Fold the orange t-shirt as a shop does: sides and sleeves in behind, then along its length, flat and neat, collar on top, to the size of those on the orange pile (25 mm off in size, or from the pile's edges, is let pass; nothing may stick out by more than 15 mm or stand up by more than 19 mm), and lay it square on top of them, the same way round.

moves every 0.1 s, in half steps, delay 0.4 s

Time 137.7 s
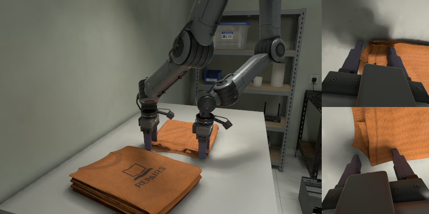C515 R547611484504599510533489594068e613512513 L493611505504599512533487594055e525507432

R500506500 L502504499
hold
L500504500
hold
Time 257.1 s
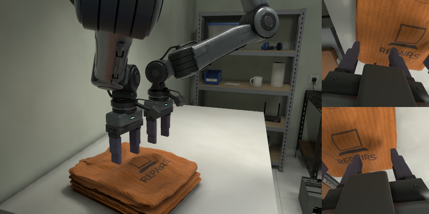C515 R501579444500600500556500583063e580489462 L479579411500600500556500583064e491487331

hold
hold
R498506501500500500503 L498506501
R497512499 L498512501500500500503
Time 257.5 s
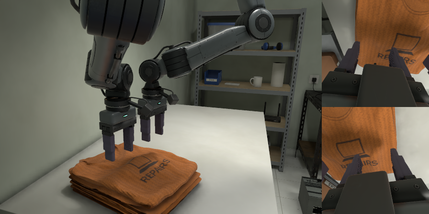C515 R497579447500600500556500583063e577490462 L474579414500600500556500583064e491488335

R496516500 L498516501
R496520502500500500505 L498518501500500500504
R496522502 L497520504
R495524503 L497524504e484502513
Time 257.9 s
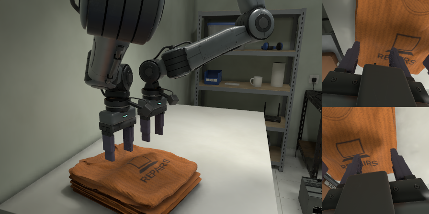C515 R497579447500600500556500583063e577490462 L474580414500600500556500583064e490488335

R495526503 L497526504
R496526500501500502504 L496526502500498500504
R498526501 L498526501
R500526500 L498526501
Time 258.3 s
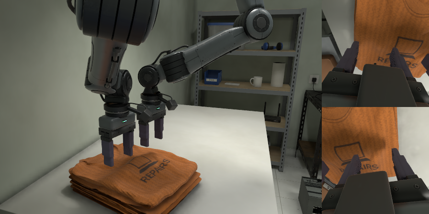C515 R496584447500600500556500583068e575490460 L474583414500600500556500583068e489488337

R499524498 L497524499
R500524500 L500524500
R501522502 L500522500
R500520500 L501520502
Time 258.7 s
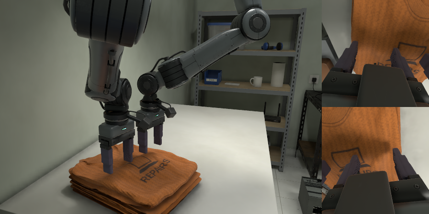C515 R495589447500600500556500583072e572491458 L473589415500600500555500583072e486489339

R500518500 L500518500
R498516501 L502516499
R500514500 L500512500
R500512500 L500512500
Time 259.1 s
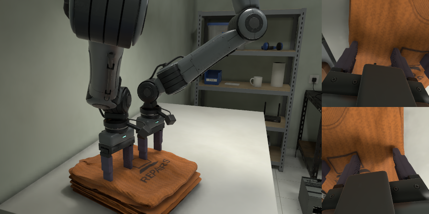C515 R495595447500600500556500583072e569491457 L473595415500600500556500583072e485489342

R500510500 L500510500
R500506500 L500508500
hold
hold
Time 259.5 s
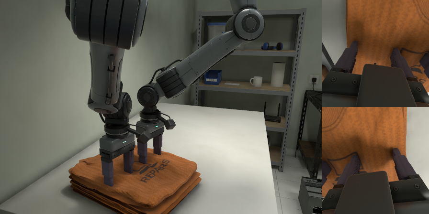C515 R495598447500600500556500583072e567491456 L473598415500600500556500583072e485490344

R501498502 L502496499
R501492502 L502492499
R502486499 L500486500
R502480499 L500480500
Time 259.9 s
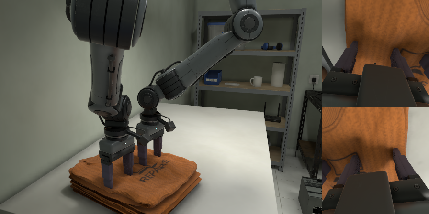C515 R495600447500600500556500583072e566491456 L473600415500600500555500583072e485490345

R500474500 L499474498
R500468500 L499468498
R500462500 L500464500
R500460500 L501460502
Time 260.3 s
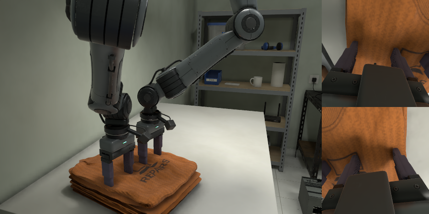C515 R495598447500600500556500583072e567491456 L473598415500600500556500583072e485490344

R500460500 L500458500e504496487
R499460498 L499460498
R500460500 L497462499
R501464502 L501464502
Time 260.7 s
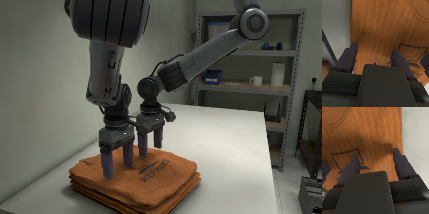C515 R495591447499600500556500583072e571491458 L473591415500600500555500583072e486489340

R500470500 L501470502
R498478501 L500476500
R498488501 L500488500
R500496500
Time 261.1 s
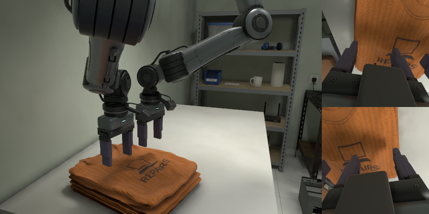C515 R495582447500600500556500583072e575490461 L473582415500600500556500583072e488488337

L500500500
hold
R502500499500500500503
R504494498 L504494498
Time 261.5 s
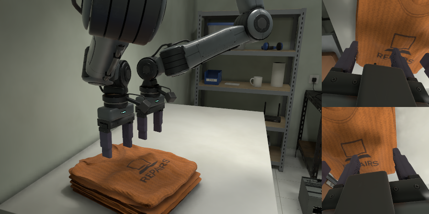C515 R495577447500600500556500583072e576490463 L473577415500600500556500583072e491488335

R507488496500500500504 L506486495500500500504
R511482494 L509482491
R515478494499500498507 L511480487498500501507
R518474491 L514474488
R520472492500500500504 L516472487499500498504
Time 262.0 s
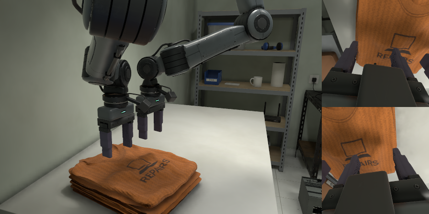C515 R495576447500600500556500583072e576490463 L473576415500600500556500583072e491488335

R521472489 L519470484
R524470490500498500503 L522470482
R525468487 L523468479
R528468485 L523468479500500500504
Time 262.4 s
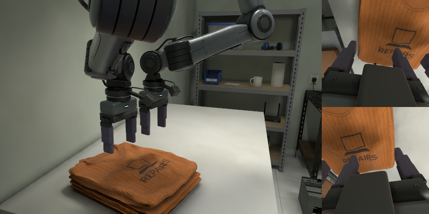C515 R498571446500600500556500583079e579490467 L476571412499600500555501583079e495487332

R532468483 L527468477
R532468483499500498503 L527468475
R534468483 L527468475
R534468483 L528470476500500500503
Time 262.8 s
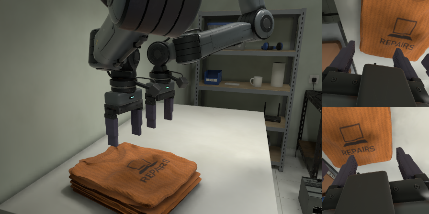C515 R503565443500600500555500583086e581489474 L480564408500600499556500583083e501486328

R534470483 L530472475
R533472481500500500503 L529472474
R533474481 L527474475
R532476483 L527478477
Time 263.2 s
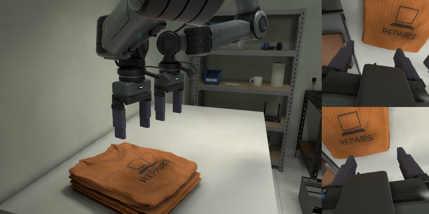C515 R511557439500600500555500583089e580489486 L486557403500600500556500583087e507482322

R530478484 L527480477
R527482484 L526482480500500500503
R526484484 L522484482
R523486488 L519486484500500500504
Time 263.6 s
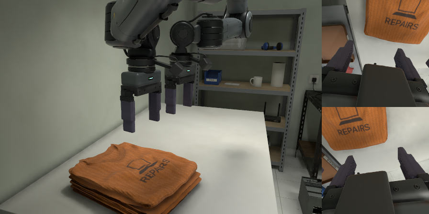C515 R518551436500600500555500583092e573487498 L493551398500600500555500583090e509477314

R520488490 L518490486
R514492493 L514494488
R507496496 L508496494
R504498498 L504498498
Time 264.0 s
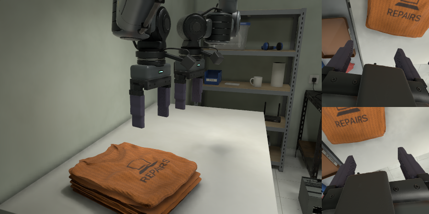C515 R524547432500600500555500583092e564486505 L498547393500600500556500583090e505473308

hold
hold
hold
hold
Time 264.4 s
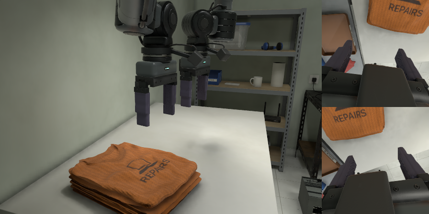C515 R528545431500600500555500583092e561485507 L501545391500600500556500583094e500471305

R493508504500502500500 L498500496
R488516506500506500500 L494500492
R483520507500508500500 L493498486
R480522508500508500500 L489498483
R476524510500508500500 L487498480500502500500
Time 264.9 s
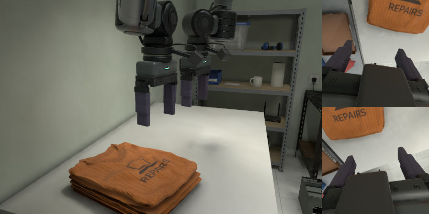C515 R528545431500600500555500583092e560485507 L501545391500600500556500583094e500471305

R474528511500510500500 L489498479
R472532512501510502500 L488498477
R472534512501512502500 L485498476
R470534511501514502500 L486498478e501488488
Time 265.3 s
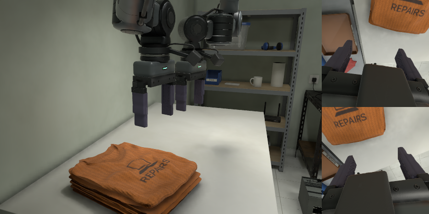C515 R524549432501600500560500580092e568487502 L499545388500600500556500583094e502469303

R470536511500514500497 L486498478e499488489
R468538512500514500500 L485498481e503488489
R470540511500516500495 L491498482e508490489
R470540511501522502500 L491498487e502492490
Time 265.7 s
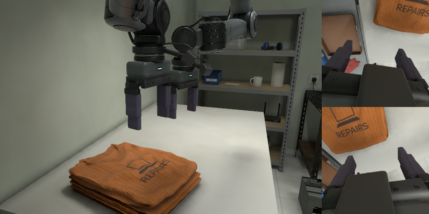C515 R518556435500600500566500575092e578488491 L497544383500600500556500583094e504465300

R469538509501528502500 L493500490e501492493
R466540504500532500500 L497500495e499496494
R463540499500534500500 Le501498497
R463540494500536500500
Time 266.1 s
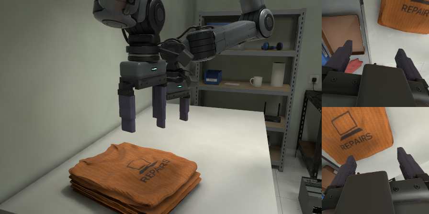C515 R512564437501600500574500567087e584489476 L494544379500600500556500583094e505462297

R467540492503538501496 L500500500
R469538493501538502500
R472536494500536500495
R482536496500532500500
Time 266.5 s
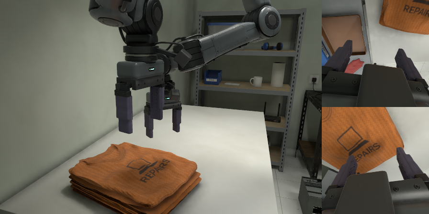C515 R504573438501600500588500548087e581489461 L493544377500600500556500583094e505461297

R485534497501526502500
R492532497500518500500e482502491
R493530499500510500500e484506508
R496528502500508500500e488506511
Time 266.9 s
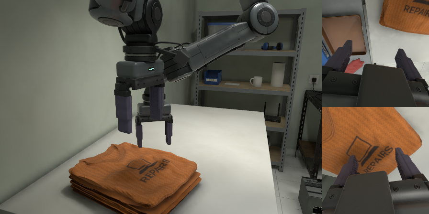C515 R498582437501600500598499521082e573488449 L493544377500600500556500583094e506461297

R498524501500506500500e489504506
R500522500e492504506
R499518498e493502508
R498516501
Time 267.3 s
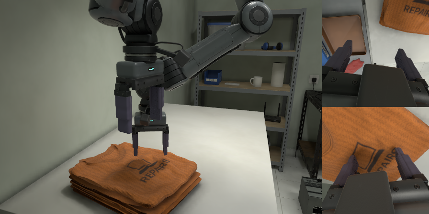C515 R495590436501600500600499507082e568488446 L493544377500600500556500583094e506461297

R500514500
R500512500
R500512500e496504509
R500510500e498504514
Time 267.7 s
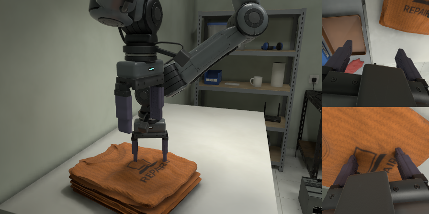C515 R495595436501600500600499504082e566489448 L493544377500600500556500583094e506461297

R501508502e499504512
R500506500e498502505
R500506500e498500501
Re498498501
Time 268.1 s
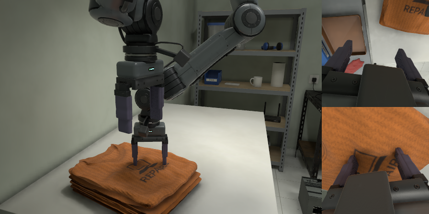C515 R495598436501600500600499504082e564490448 L493544377500600500556500583094e506461297

hold
hold
hold
R503498501500502500500
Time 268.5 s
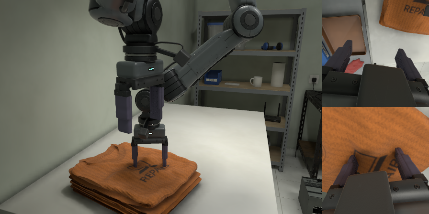C515 R495599436501600500600499504082e564490450 L493544377500600500556500583094e506462297

R503492501
R503490501
R500488500
R500484500
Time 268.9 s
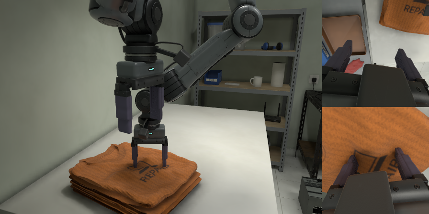C515 R495599436500600500600500504082e564490450 L493544377500600500556500583094e506461297

R498480501
R498476501
R500472500501498502503
R505468502500488500500
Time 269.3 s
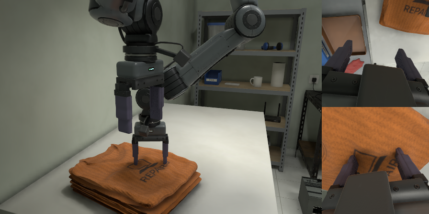C515 R495596436501600500600499503082e565490450 L493544377500600500556500583094e506461297

R509464504500478500504
R513460507500474500500
R522456507500472500500
R527452509500472500500
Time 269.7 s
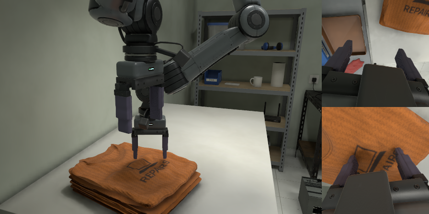C515 R495591436500600500600500505082e568490451 L493544377500600500556500583094e506461297

R531450508500472500504
R531448504500472500500
R531450500499472498500
R528450497499476498500
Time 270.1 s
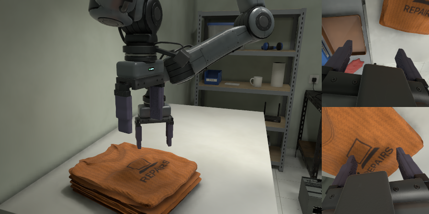C515 R499581438500600500597500525086e575490458 L493544377500600500556500583094e506461297

R529452494500478500500
R530454493500480500500
R532454492500482500503
R531456491500482500500
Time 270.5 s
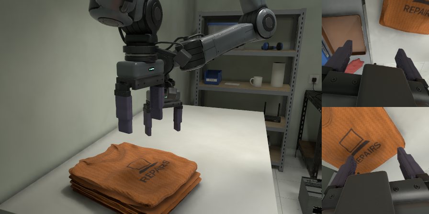C515 R506570438500600500589500545090e582489470 L493544377500600500556500583094e506461297

R533460490500484500500
R531462491500486500500
R529464492499486498500
R527468491499488498500
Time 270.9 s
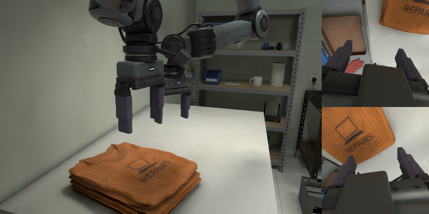C515 R513559437499600500582501558090e582488484 L493544377500600500556500583094e506461297

R526472489500488500500
R521478493500490500500
R516482496499492498500
R512490496
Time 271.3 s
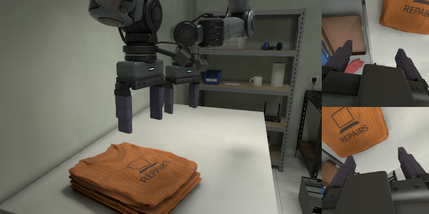C515 R519551435500600500575500566093e576487498 L493544377500600500556500583094e506461297

hold
hold
hold
hold
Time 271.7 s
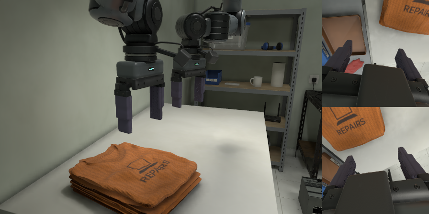C515 R524547434500600500570500571093e571485505 L493544377500600500556500583094e506461297

hold
hold
hold
hold
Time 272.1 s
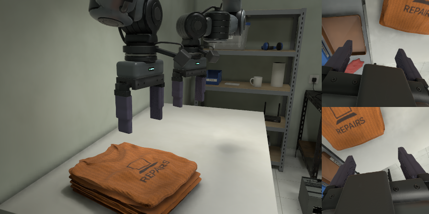C515 R524546434500600499570500571093e570485506 L493544377500600500556500583094e506461297

hold
hold
hold
hold
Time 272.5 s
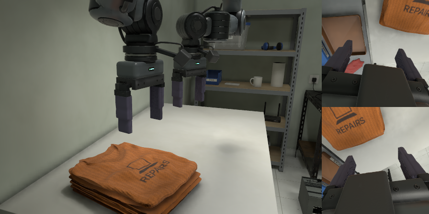C515 R524546434500600499570500571093e570485505 L493544377500600500556500583094e506461297

done
